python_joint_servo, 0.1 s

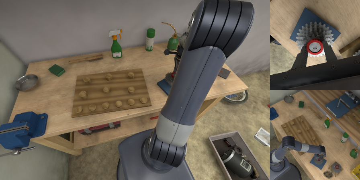R joints 36 31 90 0 59 79, 416 -254 116, 1 0 -100, 91 -41 1, 40. Torso joints 534. Camera 9 131 668, 55 -17 -82, -30 -95 0
arm.servo_j([0.622, 0.543, 1.563, 0.003, 1.030, 1.374])
arm.gripper.move(0.040)
torso.move(0.534)

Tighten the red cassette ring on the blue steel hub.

arm.servo_j([0.624, 0.545, 1.561, 0.003, 1.029, 1.398])
arm.gripper.move(0.030)
